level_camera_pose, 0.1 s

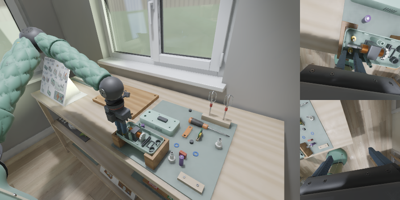R 308 236 127, 0 100 0, 74 0 -67, 110. L -159 452 477, 0 100 2, 80 1 -60, 23. Base. Camera 553, -4 54 84, 100 7 0
R577559282500600500574500433110 L460613369500600502580501440023 B500500500

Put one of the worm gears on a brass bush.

L465604369
